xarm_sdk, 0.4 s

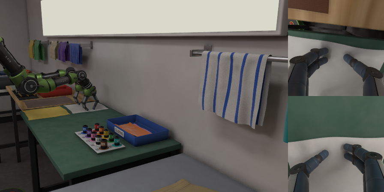R 667 -90 17, -2 0 -100, -100 0 2, 33, tips 0 -25 145, 12 24 146, -12 25 147. L 676 102 17, 0 0 -100, 100 2 0, 33, tips 0 25 145, 12 -25 147, -12 -25 147. Base. Camera 24 -1783 487, 53 82 -21, 84 -54 0
right.set_servo_cartesian([667.4, -89.5, 17.3, 179.0, 0.1, -90.3])
right.set_gripper_position(220)
right.move_thumb(0.0, -25.1, 145.1)
right.move_index(11.5, 24.4, 146.4)
right.move_middle(-11.5, 24.8, 146.8)
left.set_servo_cartesian([676.3, 101.7, 17.1, -179.9, 0.1, 91.1])
left.set_gripper_position(222)
left.move_thumb(0.0, 25.2, 145.3)
left.move_index(11.5, -24.7, 146.5)
left.move_middle(-11.5, -24.9, 146.5)
base.move(0.0, 0.0, 0.0)

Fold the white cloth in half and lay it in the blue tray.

right.set_servo_cartesian([671.4, -89.9, 13.0, 178.4, 0.1, -90.2])
right.set_gripper_position(156)
right.move_thumb(0.0, -25.1, 145.6)
right.move_index(11.5, 14.1, 146.5)
right.move_middle(-11.5, 16.5, 146.2)
left.set_servo_cartesian([680.9, 101.2, 13.5, -179.7, 0.2, 91.2])
left.set_gripper_position(47)
left.move_thumb(0.0, 10.1, 141.4)
left.move_index(11.5, -12.5, 143.9)
left.move_middle(-11.5, -12.2, 143.6)
base.move(0.0, 0.1, 0.0)
